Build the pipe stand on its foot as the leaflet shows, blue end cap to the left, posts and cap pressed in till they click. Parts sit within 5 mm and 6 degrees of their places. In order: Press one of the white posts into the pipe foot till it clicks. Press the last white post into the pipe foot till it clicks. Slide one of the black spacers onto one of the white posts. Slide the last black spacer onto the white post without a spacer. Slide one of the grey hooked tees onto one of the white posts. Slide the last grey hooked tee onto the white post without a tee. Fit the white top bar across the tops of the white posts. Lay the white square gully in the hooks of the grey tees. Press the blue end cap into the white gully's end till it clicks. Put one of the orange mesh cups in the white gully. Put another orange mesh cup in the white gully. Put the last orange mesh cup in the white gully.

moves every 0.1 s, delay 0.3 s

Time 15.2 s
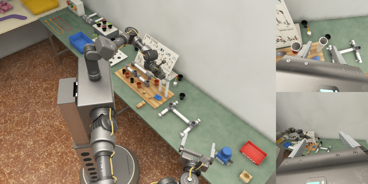C550 R569721367538511592592507461110e474726297 L560822558564575519529500404059e488752600

L507508502
hold
hold
L499499500500500500460
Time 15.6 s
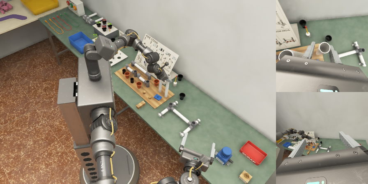C550 R569721367538511592592507461110e474726297 L566829560564575519529500404046e488757599

L499500500500500500460
L500500500500500500460
L500500500500500500460
L500499500500500500471
hold
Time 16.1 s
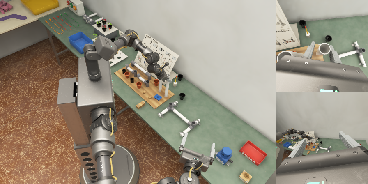C550 R569721367538511592592507461110e474726297 L566829560564574519529500404043e487757599

hold
L500500500
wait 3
L500487500
L502474498
L512463490500504500500
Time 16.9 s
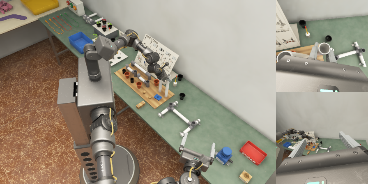C550 R569721367538511592592507461110e474726297 L566829560564575519529500404025e487757599

L524463479500508500500
L536467466500515499500e524484488
L543474456499520499500e525489485
L543480450499524498500e523494485
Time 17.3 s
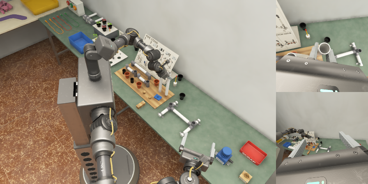C550 R569720367538511592592507461110e474726297 L568821559564574518527500404025e490753599

L541483447499527498500
L538486444500528498500
L536489441500528498500
L533493438500527499500
